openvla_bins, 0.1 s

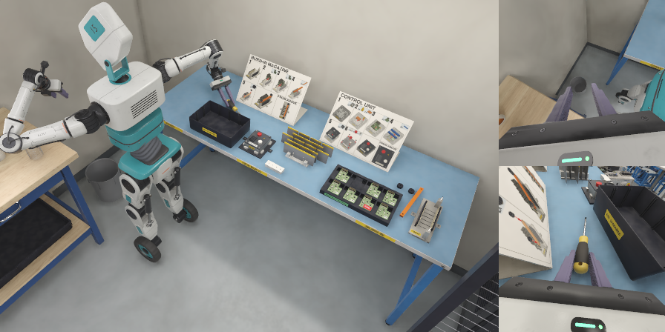R -119 -390 2346, 42 90 8, -81 41 -42, 33. L -945 -354 1868, -5 12 99, 100 1 4, 48. Base. Camera 1505, 4 -67 -74

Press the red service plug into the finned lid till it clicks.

128 119 118 129 122 122 0 128 128 128 128 128 128 95 128 128 128
